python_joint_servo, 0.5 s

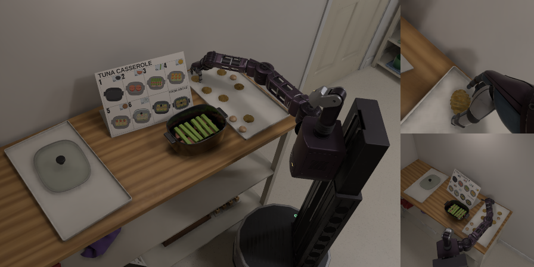R joints 90 58 -95 47 67 -58 46, 582 -559 22, 1 -1 -100, 66 -75 2, 42, tips 13 2 105, 13 76 106, 5 37 62, -8 34 56, -18 33 50. Torso joints 566. Base. Camera 481 1078 1398, 2 -67 -74, -99 -10 6
arm.servo_j([1.575, 1.014, -1.664, 0.813, 1.171, -1.004, 0.800])
arm.gripper.move(0.042)
arm.move_thumb(0.013, 0.002, 0.105)
arm.move_index(0.013, 0.076, 0.106)
arm.move_middle(0.005, 0.037, 0.062)
arm.move_ring(-0.008, 0.034, 0.056)
arm.move_little(-0.018, 0.033, 0.050)
torso.move(0.566)
base.move(0.000, 0.000, 0.000)

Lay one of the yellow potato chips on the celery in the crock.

arm.servo_j([1.553, 1.008, -1.660, 0.801, 1.174, -0.984, 0.803])
arm.move_thumb(0.012, 0.002, 0.105)
arm.move_index(0.013, 0.077, 0.106)
arm.move_middle(0.005, 0.037, 0.063)
arm.move_ring(-0.008, 0.035, 0.055)
